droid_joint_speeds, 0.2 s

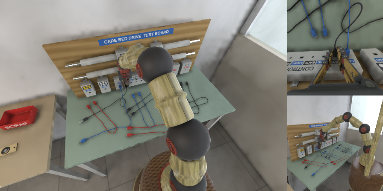R joints -7 24 29 77 -3 37 9, 737 77 901, 25 0 -97, 1 100 0, 17. Torso joints 156. Base. Head -19 52. Camera 46 167 1643, 58 -20 -79, -32 -95 0

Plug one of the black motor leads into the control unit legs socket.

[-0.01, -0.01, 0.00, 0.01, -0.02, 0.00, 0.03, 1.00, 0.000, 0.000, 0.000, 0.00, 0.00, 0.00]
